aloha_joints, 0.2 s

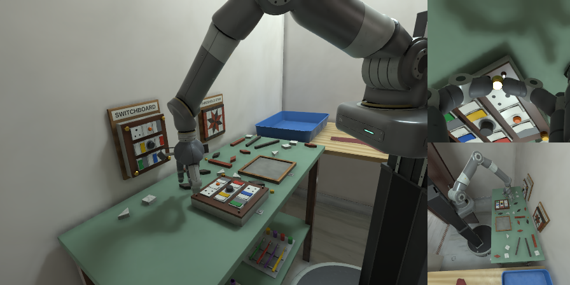R joints -18 57 -35 95 34 53 17, 629 -65 897, -1 6 -100, 29 -95 -6, 10, tips 0 -19 157, 30 102 174, 0 14 159, -30 96 175. Torso joints 871. Base. Camera 532 602 1291, 2 -94 -33, -100 0 -8
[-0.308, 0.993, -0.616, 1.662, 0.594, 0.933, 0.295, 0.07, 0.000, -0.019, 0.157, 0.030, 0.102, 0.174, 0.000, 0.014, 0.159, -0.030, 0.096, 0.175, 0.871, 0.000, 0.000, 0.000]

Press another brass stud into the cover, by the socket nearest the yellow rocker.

[-0.282, 1.013, -0.606, 1.658, 0.610, 0.924, 0.286, 0.00, 0.000, -0.014, 0.155, 0.030, 0.108, 0.170, 0.000, 0.005, 0.155, -0.030, 0.095, 0.176, 0.871, 0.000, 0.000, 0.000]
